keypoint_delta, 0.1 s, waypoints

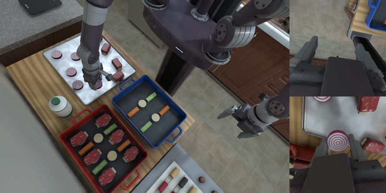R -141 694 380, 0 100 0, 29 0 96, 52. L 438 543 148, 0 100 0, -69 0 72, 94. Base. Camera 774, 14 90 42, 99 -15 0

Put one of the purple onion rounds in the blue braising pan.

R550476460502500504499500495 L500500500 B501500499
